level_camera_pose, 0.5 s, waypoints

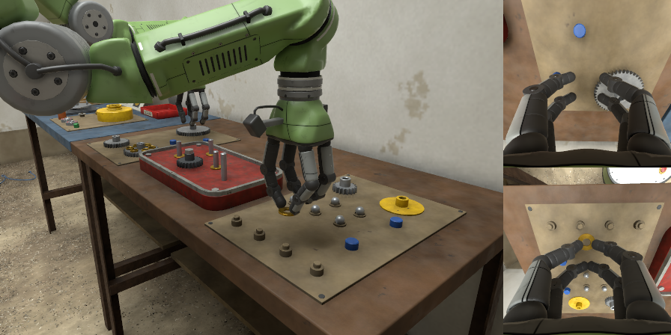R 66 224 510, 1 100 0, -64 1 77, 12, tips 18 -13 146, 18 15 146, -18 7 144, -18 -5 144. L -185 236 1154, 0 100 0, -63 0 78, 35, tips 18 25 146, 18 -25 147, -18 -25 147, -18 26 146. Base. Camera 1082, 0 32 95, 100 1 0
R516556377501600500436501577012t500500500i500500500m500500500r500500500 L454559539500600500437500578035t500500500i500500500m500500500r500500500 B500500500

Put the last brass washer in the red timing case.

R500549410500600500434500575000t500509496i500486494m500495498r500505497
